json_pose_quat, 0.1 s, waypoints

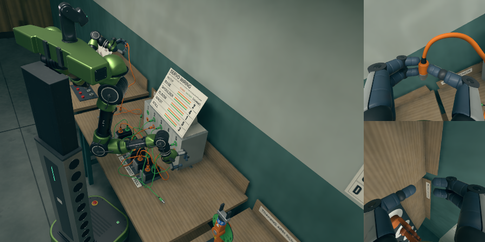R 319 -532 235, 66 -50 -57, 57 -17 81, 30, tips 0 -24 129, 12 22 130, -12 23 130. L 729 340 550, 88 -45 -12, -44 -73 -52, 11, tips 0 12 126, 12 -16 130, -12 -15 130. Base. Camera -679 -1086 1359, 69 42 -59, 59 -80 11
{"right": {"position": [0.319, -0.532, 0.235], "rotation": [0.437, 0.748, 0.474, 0.162], "gripper": 0.030, "thumb": [0.000, -0.024, 0.129], "index": [0.012, 0.022, 0.130], "middle": [-0.012, 0.023, 0.130]}, "left": {"position": [0.729, 0.340, 0.550], "rotation": [0.028, -0.651, 0.368, -0.663], "gripper": 0.011, "thumb": [0.000, 0.012, 0.126], "index": [0.012, -0.016, 0.130], "middle": [-0.012, -0.015, 0.130]}, "base": [0.000, 0.000, 0.000]}

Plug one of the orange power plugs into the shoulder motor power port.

{"right": {"rotation": [0.435, 0.745, 0.478, 0.163], "gripper": 0.031, "index": [0.012, 0.023, 0.130]}, "left": {"position": [0.721, 0.319, 0.513], "rotation": [0.026, -0.650, 0.369, -0.664], "gripper": 0.000, "thumb": [0.000, -0.005, 0.114], "index": [0.012, 0.001, 0.121], "middle": [-0.012, 0.002, 0.120]}, "base": [-0.001, 0.000, 0.000]}
